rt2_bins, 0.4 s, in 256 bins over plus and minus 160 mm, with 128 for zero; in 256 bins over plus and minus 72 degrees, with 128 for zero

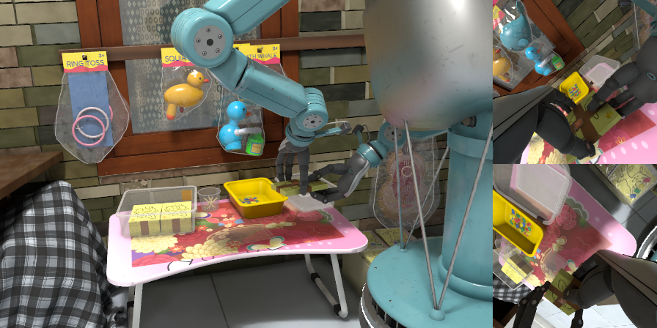R 331 221 395, 12 99 0, 0 0 -100, 7, tips 16 35 124, 20 57 125, 4 57 125. L 326 266 405, -1 0 -100, -100 -8 1, 71, tips 15 -4 125, 21 -90 126, 4 -90 125. Camera -729 704 807, 91 -28 -29, -30 -95 -4

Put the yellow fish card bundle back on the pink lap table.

0 128 128 128 128 128 128 241 126 113 134 127 139 133 128 132 129 128 128 128 128 128 128 106 128 128 128 128 128 128 128 128 128
